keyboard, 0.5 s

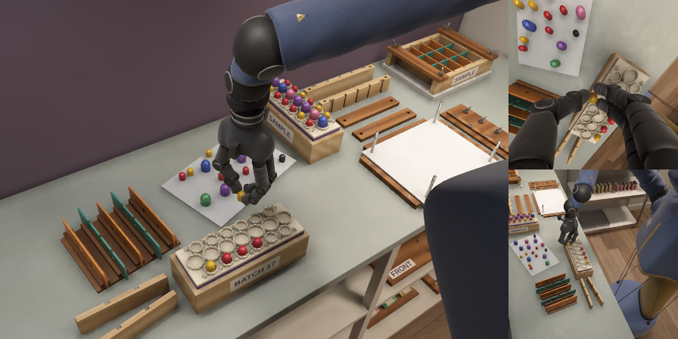R 8 705 677, -1 100 1, 87 1 -49, 6, tips 0 -16 177, 15 9 177, -15 16 179. Camera 866, 3 69 72, 100 -4 0

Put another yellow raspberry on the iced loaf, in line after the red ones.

> d54 f12 s54 x6
